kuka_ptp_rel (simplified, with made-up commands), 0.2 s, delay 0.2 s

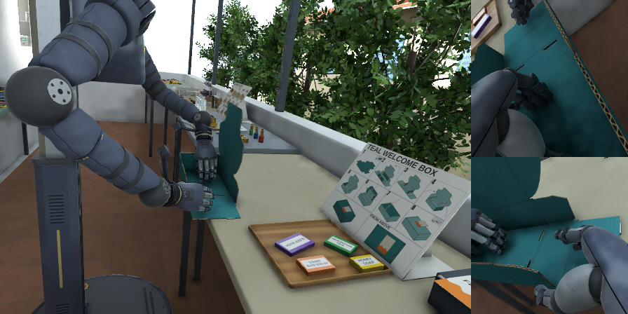R joints -43 49 -17 105 -15 22 107, 244 -194 850, 5 88 -46, 100 -8 -5, 75, tips 16 32 124, 23 120 118, 4 125 121, -14 122 116, -32 112 96. L joints 31 34 -74 99 -116 48 139, 347 26 817, 0 -1 -100, 6 100 -1, 73, tips 15 -2 124, 21 -90 125, 5 -89 125, -12 -91 122, -27 -93 108. Torso joints 827. Base. Camera 35 -1048 1234, 37 89 -28, 93 -35 11

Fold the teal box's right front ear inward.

R: PTP_REL {A1 7.26, A2 0.83, A3 -4.86, A4 -1.04, A5 0.43, A6 -2.91, A7 2.46}
L: GRIP(73.3)
L: SET_middle({middle_x -0.7, middle_y -1.2, middle_z -0.1})
